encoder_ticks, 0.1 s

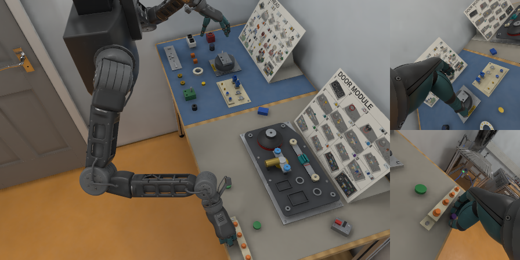R joints -29 32 24 110 5 -74 66, 331 -596 16, 0 0 -100, 34 -94 0, 17, tips 15 31 124, 23 63 125, 6 63 125, -10 40 66. L joints 6 42 -2 142 41 -96 25, 417 252 254, 0 -1 -100, -98 20 0, 96, tips 15 12 123, 21 -106 124, 4 -106 125, -13 -107 122. Torso joints 465. Base. Camera 264 -1008 1097, 0 64 -77, 99 -10 -8
1722,2414,2325,3295,2108,1205,2795,17,15,31,124,23,63,125,6,63,125,-10,40,66,2114,2530,2029,3659,2512,959,2334,96,15,12,123,21,-106,124,4,-106,125,-13,-107,122,465,0,0,2048

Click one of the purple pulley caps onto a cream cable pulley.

1721,2414,2327,3294,2109,1207,2794,12,15,33,124,23,59,125,6,59,125,-10,40,66,2113,2530,2029,3660,2512,959,2334,96,15,12,123,21,-106,124,4,-106,125,-13,-107,122,465,0,0,2048
